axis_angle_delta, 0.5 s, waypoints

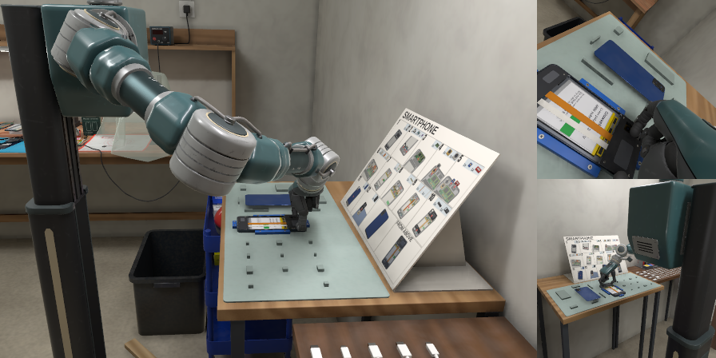R 465 -51 859, 1 0 -100, -1 100 0, 29, tips 16 17 107, 16 77 108, 7 45 63, -10 43 56, -22 42 51. Base. Camera 308 -979 1306, 9 94 -33, 100 -8 2

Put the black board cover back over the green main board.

position: 0.0 0.0 0.0; gripper: 3.0; thumb: 0.0 -0.1 0.0; index: 0.0 0.1 0.0; middle: 0.0 0.0 0.0; ring: 0.0 0.0 0.0; little: 0.0 0.0 0.0
base: 0.0 0.0 0.0
